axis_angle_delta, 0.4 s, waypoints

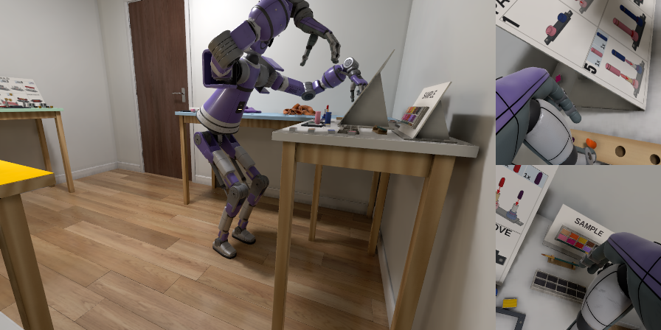R 562 -203 1076, 0 0 -100, 100 0 0, 96, tips 15 -12 123, 21 106 124, 4 106 125, -13 107 122. L 546 401 965, 0 -1 -100, -80 60 0, 22, tips 15 -21 124, 15 -73 125, 6 -43 74, -10 -40 66. Base. Camera 910 -1029 929, -60 76 -26, 78 62 2

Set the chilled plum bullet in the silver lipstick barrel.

right position: 0.1 0.0 0.0; rotation: 0.72 0.69 0.07 0.1
left position: 7.8 1.3 -2.7; rotation: 0.06 -0.03 -1.00 8.1; gripper: 2.2; thumb: 0.0 0.0 0.0; index: 0.0 0.0 0.0; middle: 0.0 0.0 0.0; ring: 0.0 0.0 0.0
base: 0.0 0.0 0.0
